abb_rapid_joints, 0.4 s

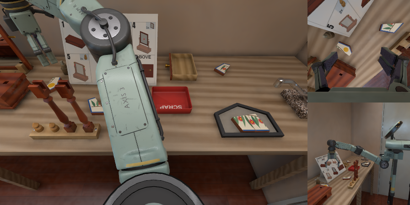R joints -10 117 -91 51 -68 105 119, 716 389 190, 0 0 -100, -82 -58 0, 109. Torso joints 609. Base. Head 0 49. Camera 234 0 476, 66 0 -75, 0 -100 0
MoveAbsJ [-10.3,116.6,-91.2,51.3,-68.1,105.3,119.1], vmax, fine, tool0;
g_MoveTo 109.4;
Set_torso [609.1];
Set_base [0.0,0.0,0.0];
Set_head [-0.1,48.7];

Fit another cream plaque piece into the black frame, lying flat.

MoveAbsJ [-10.1,116.7,-91.1,51.6,-68.0,105.3,119.2], vmax, fine, tool0;
Set_base [37.7,53.2,-0.1];
